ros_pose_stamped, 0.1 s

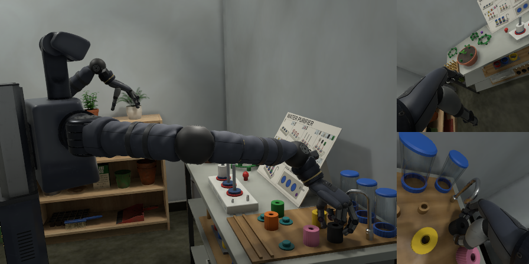R 596 -634 48, 0 0 -100, 39 -92 0, 42, tips 15 17 124, 24 74 125, 6 74 125, -10 40 66, -22 39 59. L 403 378 313, 0 0 -100, -98 18 0, 96, tips 15 12 123, 21 -106 124, 4 -106 125, -13 -107 122, -28 -104 102. Base. Camera -161 -1179 502, 51 83 -20, 84 -53 -5
right_pose: {position: {x: 0.5956, y: -0.6341, z: 0.0476}, orientation: {x: 0.980, y: 0.197, z: 0.000, w: 0.000}}
right_gripper: {position: 0.0420}
right_thumb: {thumb_x: 0.0150, thumb_y: 0.0173, thumb_z: 0.1244}
right_index: {index_x: 0.0238, index_y: 0.0741, index_z: 0.1254}
right_middle: {middle_x: 0.0060, middle_y: 0.0745, middle_z: 0.1252}
right_ring: {ring_x: -0.0098, ring_y: 0.0402, ring_z: 0.0658}
right_little: {little_x: -0.0216, little_y: 0.0393, little_z: 0.0592}
left_pose: {position: {x: 0.4035, y: 0.3784, z: 0.3132}, orientation: {x: -0.641, y: 0.767, z: 0.001, w: 0.002}}
left_gripper: {position: 0.0960}
left_thumb: {thumb_x: 0.0151, thumb_y: 0.0120, thumb_z: 0.1231}
left_index: {index_x: 0.0211, index_y: -0.1057, index_z: 0.1242}
left_middle: {middle_x: 0.0040, middle_y: -0.1062, middle_z: 0.1253}
left_ring: {ring_x: -0.0125, ring_y: -0.1069, ring_z: 0.1215}
left_little: {little_x: -0.0281, little_y: -0.1044, little_z: 0.1022}
base: {forward: 0.0000, left: 0.0000, turn_left: 0.000}

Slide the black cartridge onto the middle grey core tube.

right_pose: {position: {x: 0.5956, y: -0.6343, z: 0.0476}, orientation: {x: 0.980, y: 0.197, z: 0.000, w: 0.000}}
right_gripper: {position: 0.0328}
right_thumb: {thumb_x: 0.0150, thumb_y: 0.0219, thumb_z: 0.1244}
right_index: {index_x: 0.0238, index_y: 0.0683, index_z: 0.1254}
right_middle: {middle_x: 0.0060, middle_y: 0.0686, middle_z: 0.1251}
right_ring: {ring_x: -0.0098, ring_y: 0.0401, ring_z: 0.0655}
right_little: {little_x: -0.0213, little_y: 0.0393, little_z: 0.0586}
left_pose: {position: {x: 0.4036, y: 0.3784, z: 0.3131}, orientation: {x: -0.641, y: 0.767, z: 0.001, w: 0.002}}
base: {forward: 0.0000, left: 0.0000, turn_left: 0.001}
